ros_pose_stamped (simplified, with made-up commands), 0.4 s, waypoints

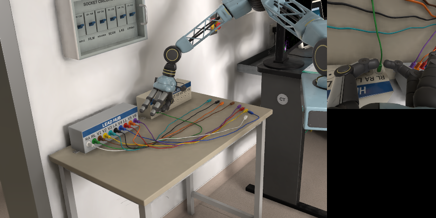R 792 -219 45, 20 23 -95, 27 92 28, 10, tips 0 -18 158, 30 123 158, 0 15 160, -30 120 161. Base. Camera 260 1490 799, 27 -88 -38, -96 -27 -6
pose: {position: {x: 0.7916, y: -0.2191, z: 0.0448}, orientation: {x: 0.148, y: 0.977, z: 0.128, w: 0.085}}
gripper: {position: 0.0096}
thumb: {thumb_x: 0.0000, thumb_y: -0.0178, thumb_z: 0.1580}
index: {index_x: 0.0303, index_y: 0.1229, index_z: 0.1585}
middle: {middle_x: 0.0000, middle_y: 0.0150, middle_z: 0.1598}
ring: {ring_x: -0.0303, ring_y: 0.1201, ring_z: 0.1611}
base: {forward: 0.0000, left: 0.0000, turn_left: 0.000}

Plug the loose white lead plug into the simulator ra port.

pose: {position: {x: 0.7400, y: -0.2220, z: 0.0707}, orientation: {x: 0.225, y: 0.964, z: 0.116, w: 0.081}}
gripper: {position: 0.0156}
thumb: {thumb_x: 0.0000, thumb_y: -0.0207, thumb_z: 0.1579}
index: {index_x: 0.0303, index_y: 0.1248, index_z: 0.1569}
middle: {middle_x: 0.0000, middle_y: 0.0179, middle_z: 0.1602}
ring: {ring_x: -0.0303, ring_y: 0.1249, ring_z: 0.1568}
base: {forward: -0.0002, left: 0.0000, turn_left: 0.000}
